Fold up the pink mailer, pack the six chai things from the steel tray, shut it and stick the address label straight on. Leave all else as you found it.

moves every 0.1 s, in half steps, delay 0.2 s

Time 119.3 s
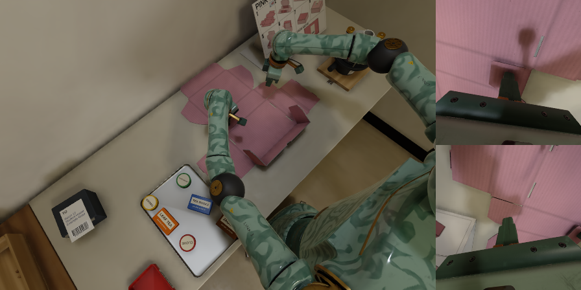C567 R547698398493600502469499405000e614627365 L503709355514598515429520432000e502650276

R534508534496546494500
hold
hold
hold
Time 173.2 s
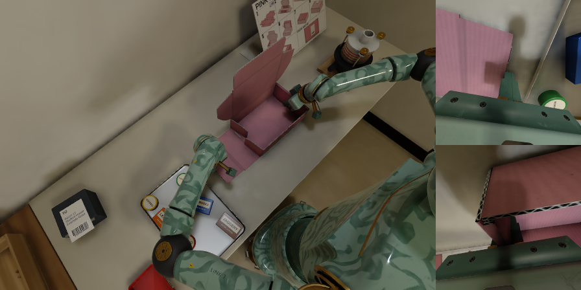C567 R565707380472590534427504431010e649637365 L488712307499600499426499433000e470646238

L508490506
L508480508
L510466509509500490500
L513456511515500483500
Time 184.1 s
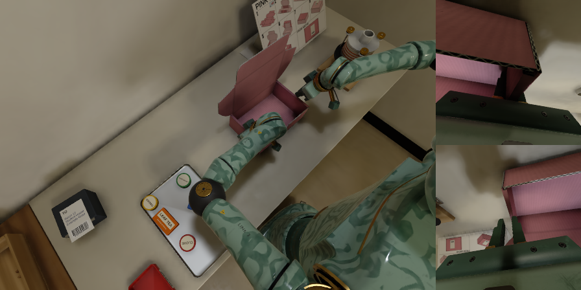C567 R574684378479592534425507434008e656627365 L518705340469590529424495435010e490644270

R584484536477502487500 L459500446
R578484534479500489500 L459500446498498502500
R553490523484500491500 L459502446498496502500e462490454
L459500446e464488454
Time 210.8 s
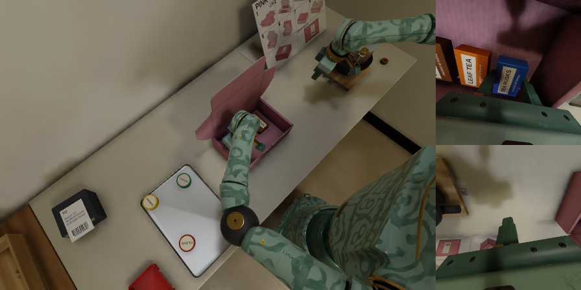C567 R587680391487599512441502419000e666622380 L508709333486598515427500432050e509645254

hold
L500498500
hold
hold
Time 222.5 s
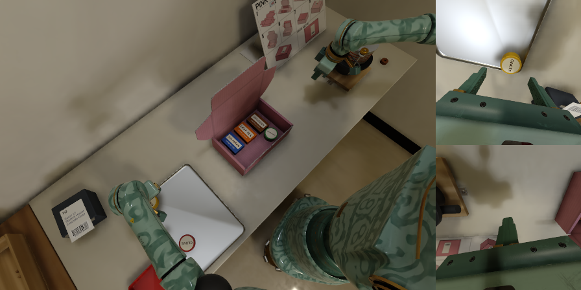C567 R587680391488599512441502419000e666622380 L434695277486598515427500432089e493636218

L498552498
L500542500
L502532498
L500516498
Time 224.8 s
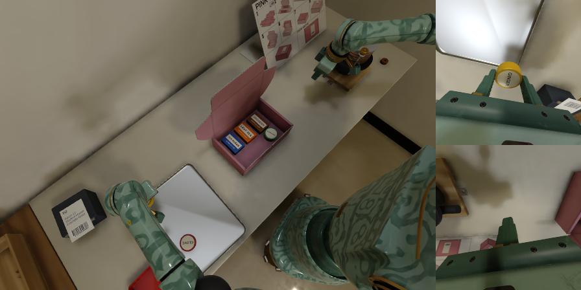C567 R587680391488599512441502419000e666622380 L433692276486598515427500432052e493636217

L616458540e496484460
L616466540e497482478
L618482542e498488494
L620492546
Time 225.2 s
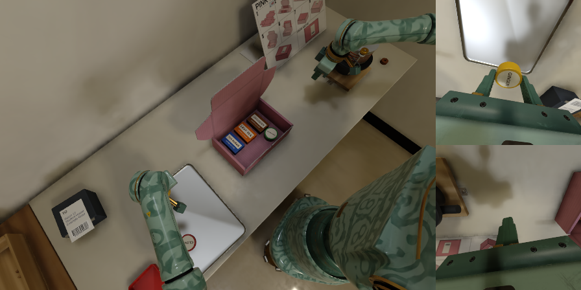C567 R587680391487599512441502419000e666622380 L451686283485598515427499432052e493634211

L620496544
L622498544
L622500544
L620500546
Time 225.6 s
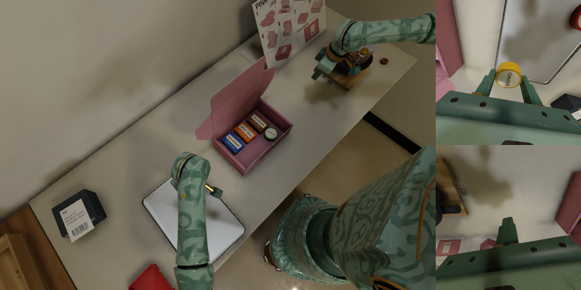C567 R587680391488599512441502419000e666622380 L476684292486598515427500432052e492633211

L617500552
L611500560500500500500
L602500571
L598502581
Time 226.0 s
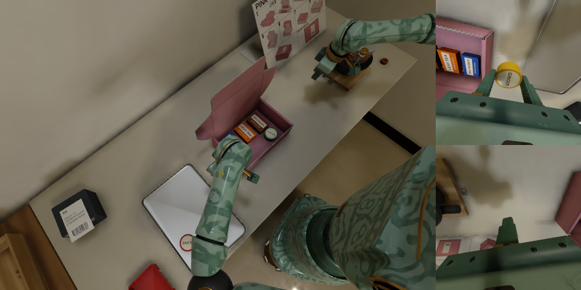C567 R587680391488599512441502419000e666622380 L500684303486598515427500432052e493632222

L594502585
L592506583
L586522577
L573546566
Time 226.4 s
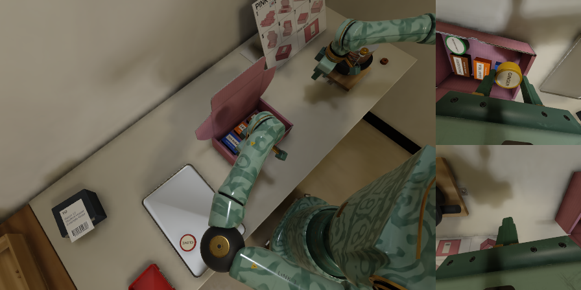C567 R587680391488599512441502419000e666622380 L520685320486598514427499432052e499631242

L544582540
L515602515
L500584500
L498550498
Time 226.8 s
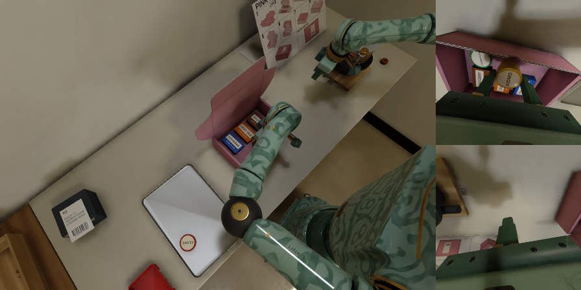C567 R587680391488599512441502419000e666622380 L533698331485598514427499432052e509636258

L500532498
L500526498
hold
L498514498500500498510
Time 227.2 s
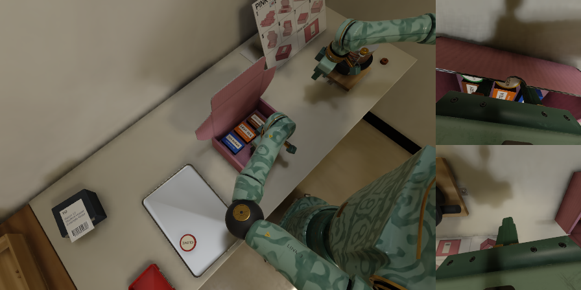C567 R587680391487599512441502419000e666622380 L533708331485598515427499432052e512644257

L498514498500500498508
hold
hold
hold
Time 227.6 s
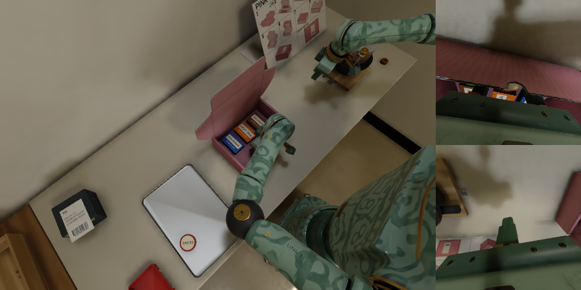C567 R586680391488599512441502419000e666622380 L533710331485598515427499432060e512645257

hold
hold
L502450500
L500402498
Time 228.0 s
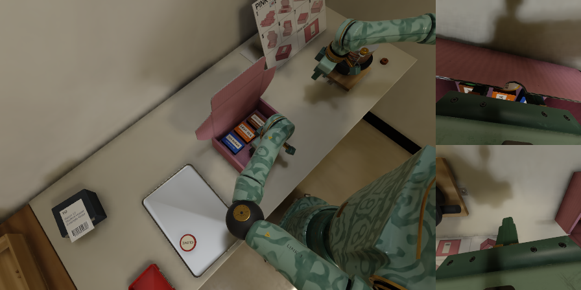C567 R587680391488599512441502419000e666622380 L533710331486598515427500432060e512646257

L492378492
L481390479
L456422458e460458456
L431458434
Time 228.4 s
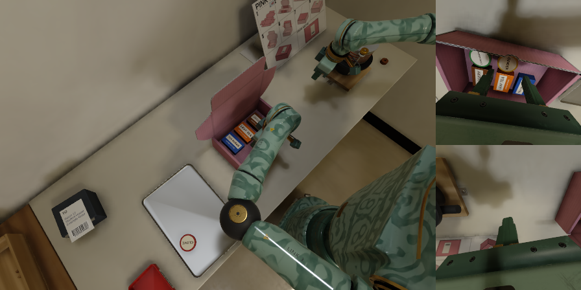C567 R587680391487599512441502419000e666622380 L532691330485598516427500432060e509636257

L416482419
L412492417
L416498413498508500500
L423502410498520500506
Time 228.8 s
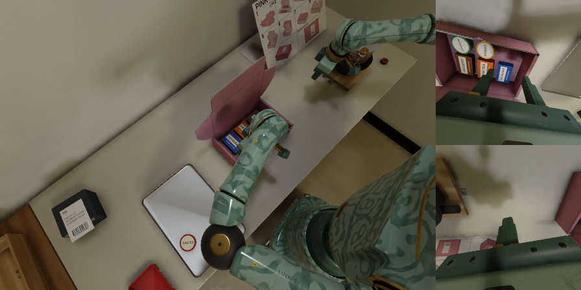C567 R586680391487599512441502419000e666622380 L517683317485598516427500432060e499630243

L429504404498538500500
L435506400498556500505
L443508399500566500500
L445508399500568500505
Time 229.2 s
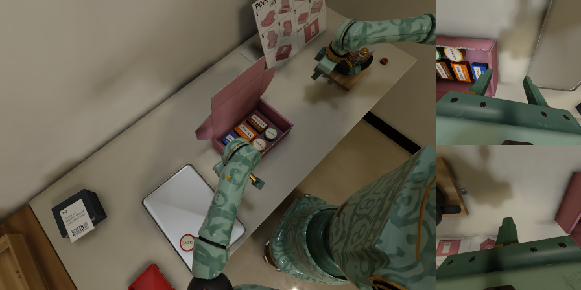C567 R586680391487599512441502419000e666622380 L501683298489598518415500448071e493632221

L445508397498570500500
L445508399498570502505
L445508397498572502500
L447508397498572500505
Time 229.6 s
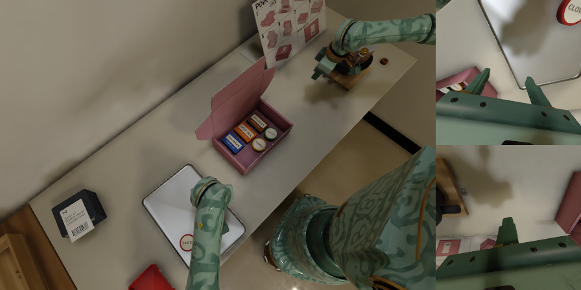C567 R587680391487599512441502419000e666622380 L490685277499598521400500495081e494635196

L447508397500572500500
L445514399500568500500
L447536409498552500500
L450554427498534502500
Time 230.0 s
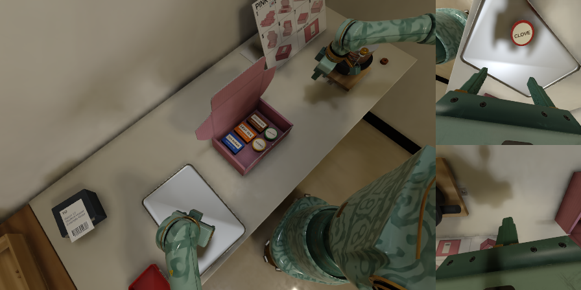C567 R587680391487599512441502419000e666622380 L478687255510598519411500545086e499633179

L468540458500518502500
L489514485500506502503
hold
hold
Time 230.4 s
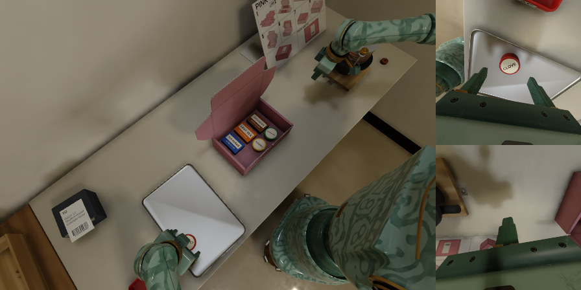C567 R586680391488599512441502419000e666622380 L470695242513598516423500564087e502634173

L502500500500500500500
hold
hold
L500498500
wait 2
L502522502500500500485
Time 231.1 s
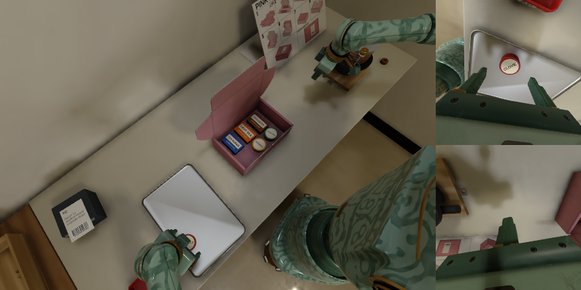C567 R587680391488599512441502419000e666622380 L470695242513598516423500564089e502634173

L502544506500500500479
L502554506
L500552502
L500542500
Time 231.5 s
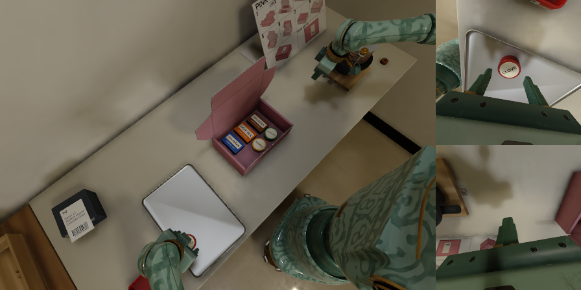C567 R587680391488599512441502419000e666622380 L470701243513598516423500564068e502636174

L500532498
L500516500
hold
hold
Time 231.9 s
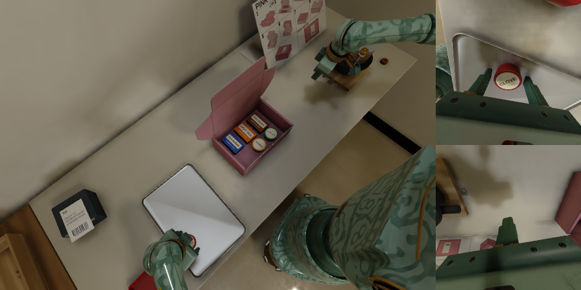C567 R587680391488599512441502419000e666622380 L470709243513598516423500564068e502640176

L500498498500500500477
hold
hold
hold
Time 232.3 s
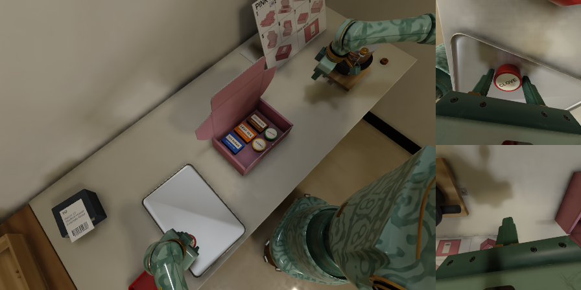C567 R587680391488599512441502419000e666622380 L470710243513598516423500564052e502640176

L502498500
hold
L500494500500500500490
L500466500
L500434500
L502416500
L502420498
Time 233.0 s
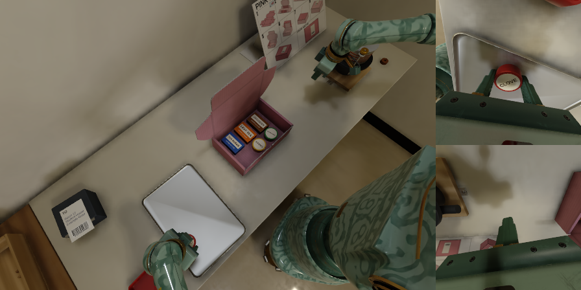C567 R586680391488599512441502419000e666622380 L470707243513598516423500564052e502639176

L502448500
hold
L500498500
hold
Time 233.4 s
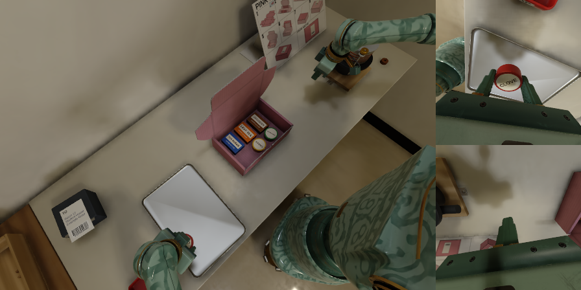C567 R587680391488599512441502419000e666622380 L470692243513598516423500564052e502634174

L504496506500496500500
L522482539500474500500
L540466574500448500500
L553460595500434500500
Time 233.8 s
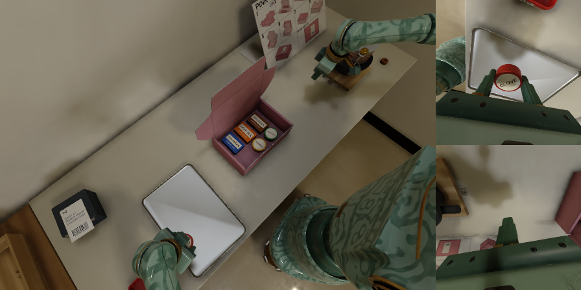C567 R586680391488599512441502419000e666622380 L470692244513598516422500563052e502634174

L555466599500432500500
L555480599502432500500
L553490599502430500500
L555496601502428498500
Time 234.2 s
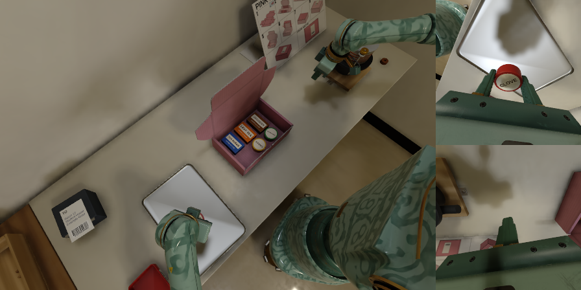C567 R587680391488599512441502419000e666622380 L480685262505598520403500525052e498634182

L555498599502430498500
L555498597500430500500
L555498595500430500500
L559498595502438500500
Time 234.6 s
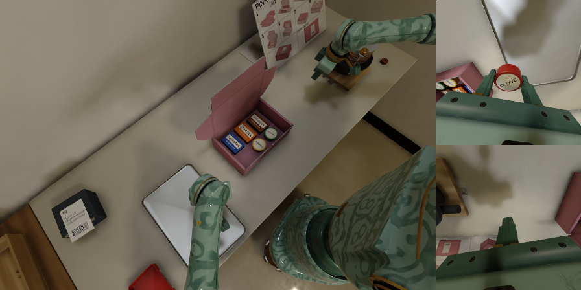C567 R587680391488599512441502419000e666622380 L491684283495598520403500475052e493635200

L565500594502450500500
L576502586502470500500
L580506580
L576528570
